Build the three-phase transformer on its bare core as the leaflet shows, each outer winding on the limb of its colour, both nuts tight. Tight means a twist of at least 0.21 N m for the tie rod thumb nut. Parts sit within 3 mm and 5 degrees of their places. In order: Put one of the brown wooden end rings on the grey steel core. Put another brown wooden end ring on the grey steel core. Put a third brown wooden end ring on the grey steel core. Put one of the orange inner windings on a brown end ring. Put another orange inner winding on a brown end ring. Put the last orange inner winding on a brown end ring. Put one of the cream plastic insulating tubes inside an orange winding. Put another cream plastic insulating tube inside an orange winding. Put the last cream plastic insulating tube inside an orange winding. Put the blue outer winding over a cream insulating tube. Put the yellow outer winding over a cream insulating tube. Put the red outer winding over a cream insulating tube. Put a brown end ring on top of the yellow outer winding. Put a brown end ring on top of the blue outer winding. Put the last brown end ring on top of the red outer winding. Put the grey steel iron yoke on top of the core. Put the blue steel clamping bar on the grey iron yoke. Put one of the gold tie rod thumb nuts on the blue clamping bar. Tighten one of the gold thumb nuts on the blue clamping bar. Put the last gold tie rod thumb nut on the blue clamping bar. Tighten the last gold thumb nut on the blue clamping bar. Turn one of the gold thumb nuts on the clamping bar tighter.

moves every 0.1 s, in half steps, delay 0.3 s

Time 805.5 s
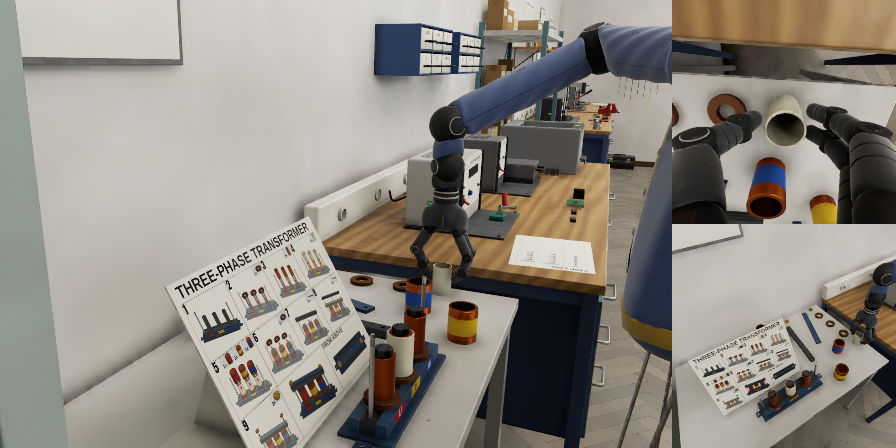C515 R569619603500600500591500459054t500461676i515537678m485537678e662485627

Rt500507499i500495499m500495499
R500496497t500501500i500499500m500498500
Rt500503500i500498500m500498500
Rt500515496i500489498m500489498
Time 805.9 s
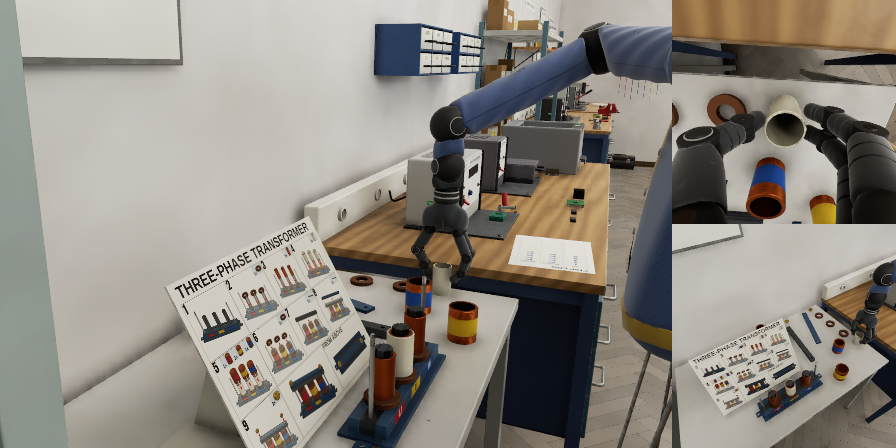C515 R569619603500600500591500459041t500468676i515531678m485531678e662485627

Rt500526491i500480495m500480495
Rt500529489i500477493m500477493
R500494497t500526489i500479493m500479493
R501474493t500525491i500480494
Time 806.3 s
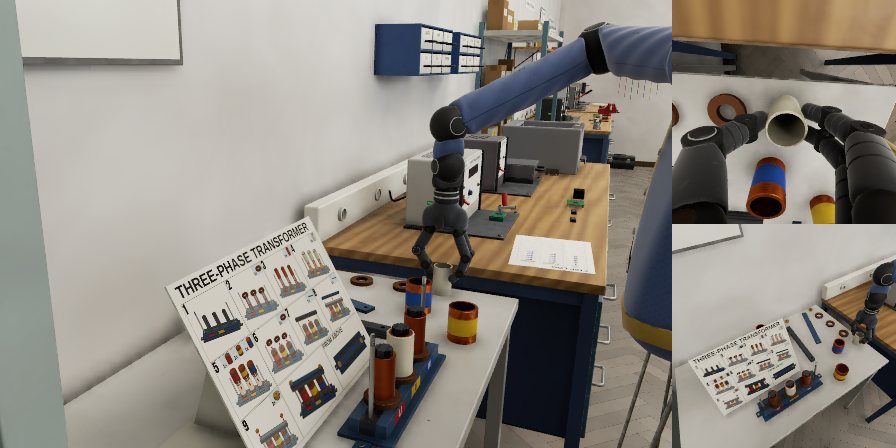C515 R569619603500600500591500459038t500470676i515530678m485530678e662485627

R502450483t500524491i500481494m500480494
R502434456t500523491m500481494
R502432429t500522492i500482495e493470496
R499432411m500482495e484470497
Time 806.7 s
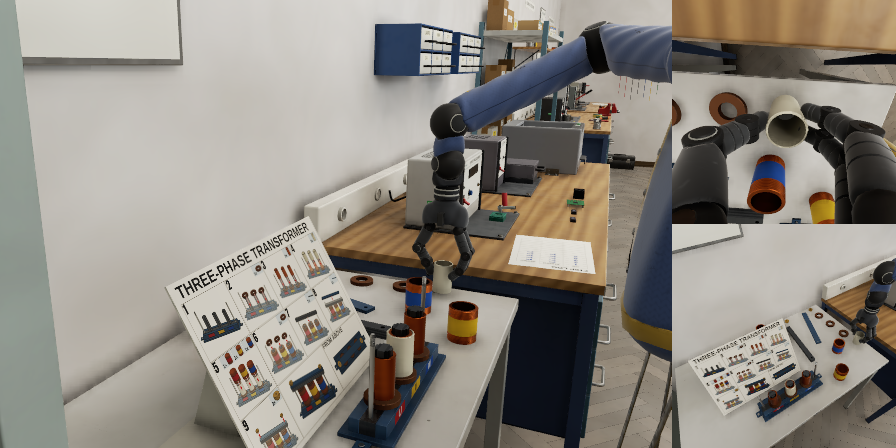C515 R569616602500600500591500459035t500471676i515529677m485529678e663484627

R496436405e474470496
R493440403t500521493e464472495
R492444401e457466494
R489444401
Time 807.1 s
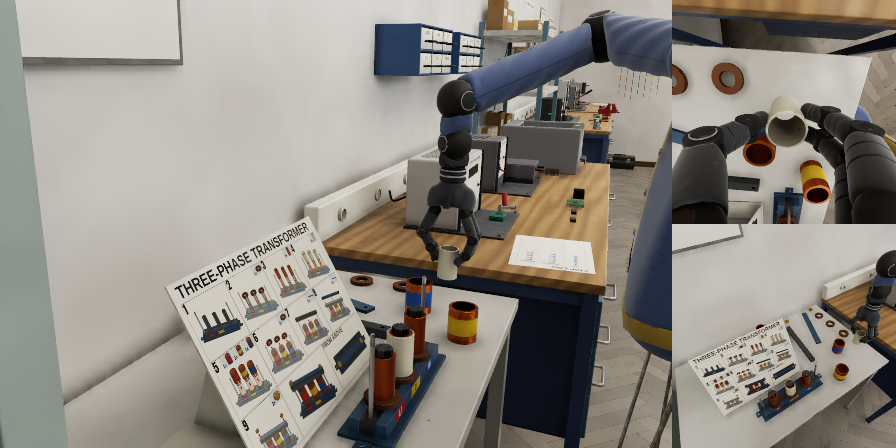C515 R569602588499600501591501459036t500471676i515530678m485529678e662478627

R485446400
R480446399
R477448399t500520493i500483495m500483495e428462481
R475452399i500484495e422454476
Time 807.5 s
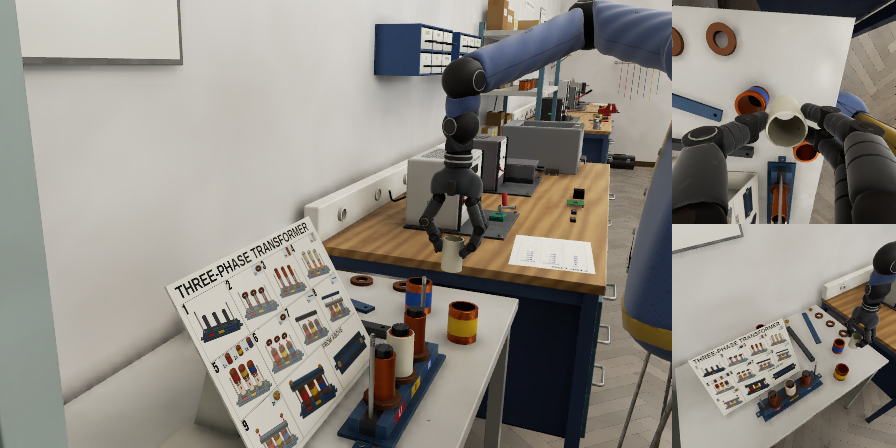C515 R568593571499600501591501459036t500471676i515529678m485529678e653471625

R469452400e413430462
R463454400e410430457
R462458402e414446455
R458462403e415464457
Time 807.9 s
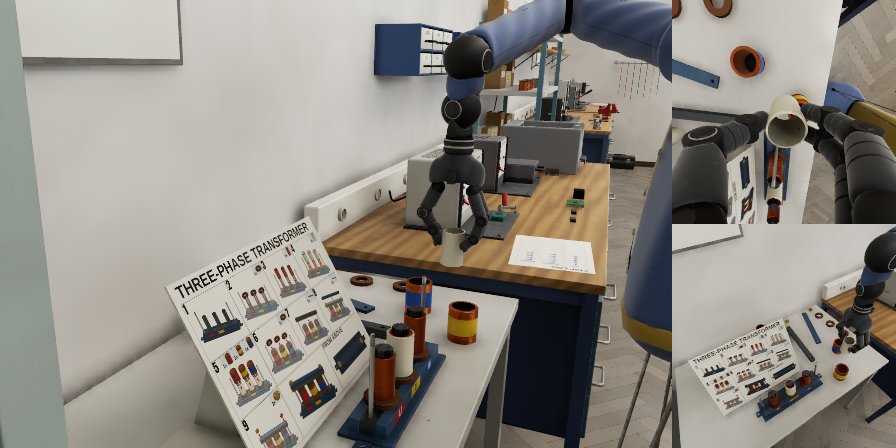C515 R563581548499600501591501459036t500471676i515529678m485529678e636462621

R452464404497498500500e414468452
R448472402
R445482405
R444500410e406502446
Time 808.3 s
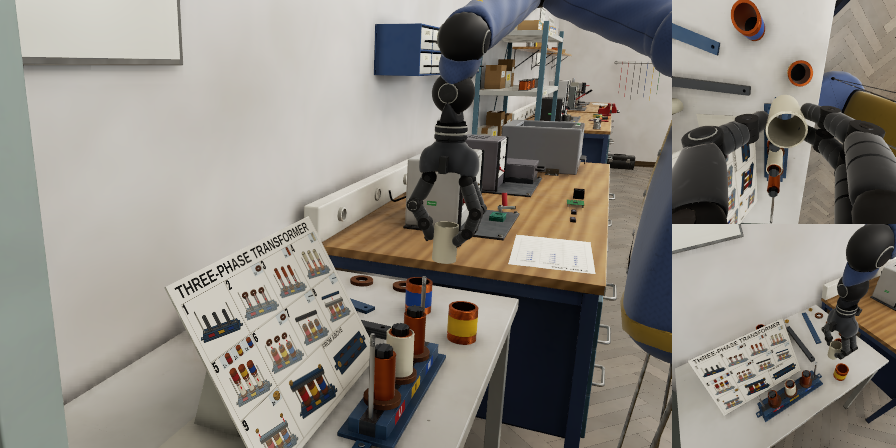C515 R555573528500600501591501459036t500471676i515529678m485529678e616449610

R446522417e408516447
R463556443e428544470
R480580471e450566493
R495578493e472564504
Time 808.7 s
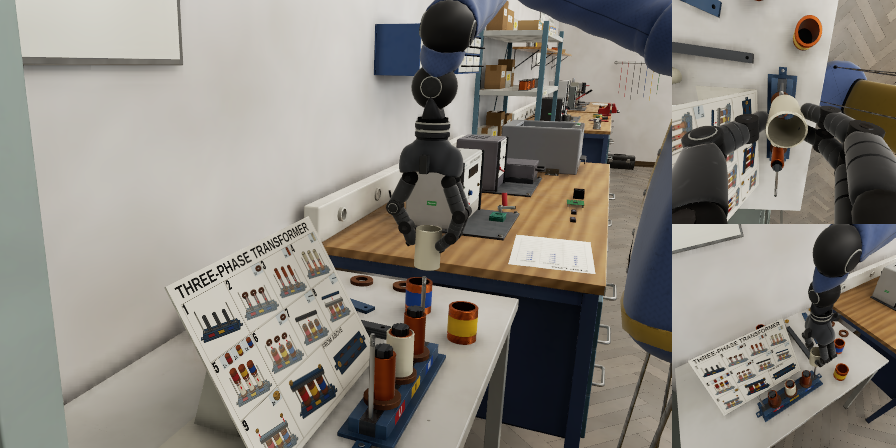C515 R543571509500600501592500460036t500471676i515529678m485529678e595445597

R503558500e485548505
R504530498
R501508496
hold
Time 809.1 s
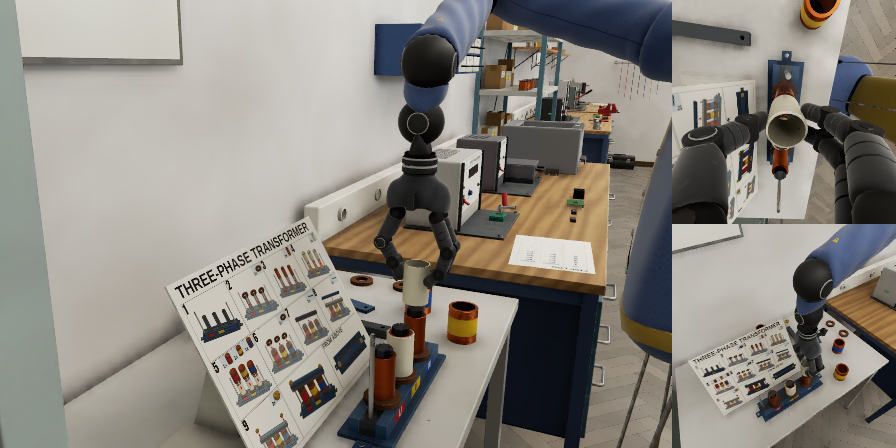C515 R539586504500600500592500460036t500471676i515529678m485529678e581455592

hold
hold
R501498499
R503498500
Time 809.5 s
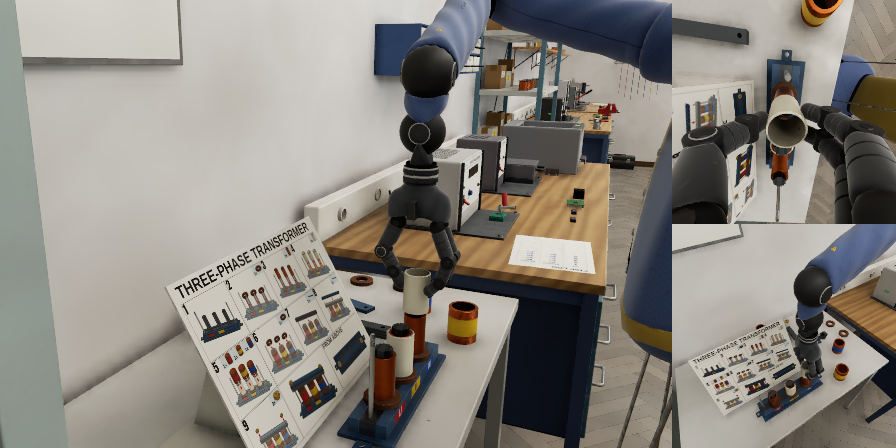C515 R539589504500600500592500460036t500471676i515529678m485529678e580458592

hold
hold
hold
R500502497
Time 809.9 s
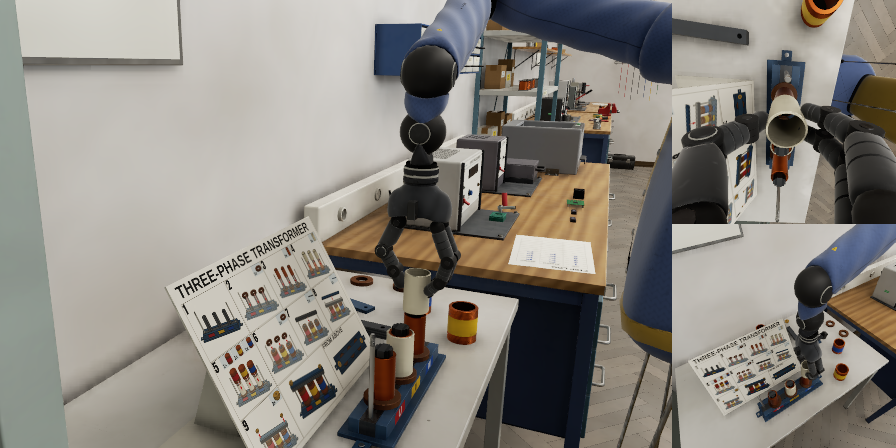C515 R539589504500600500592500460036t500471676i515529678m485529678e581458593

R499506499500500497500
R499508499
R500508497
R501508496
R500508497
